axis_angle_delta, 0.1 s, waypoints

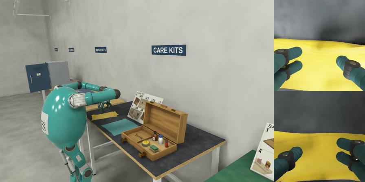R 418 15 83, -1 2 -100, -96 29 1, 50, tips 0 -34 145, 12 33 147, -12 33 147. L 452 133 60, -4 -3 -100, 94 -33 -3, 50, tips 0 34 146, 12 -33 147, -12 -33 147. Base. Camera -607 -1668 775, 64 73 -24, 74 -67 -4

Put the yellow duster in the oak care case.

right position: 0.0 2.3 -5.1; rotation: 0.32 -0.01 -0.95 2.1; gripper: 5.1; thumb: 0.0 0.0 0.0; index: 0.0 0.0 0.0; middle: 0.0 -0.1 0.0
left position: -0.1 -0.4 -3.8; rotation: -0.60 0.13 -0.79 0.9; gripper: 5.0; thumb: 0.0 0.0 0.0; index: 0.0 0.0 0.0; middle: 0.0 0.0 0.0
base: 0.0 0.0 0.0
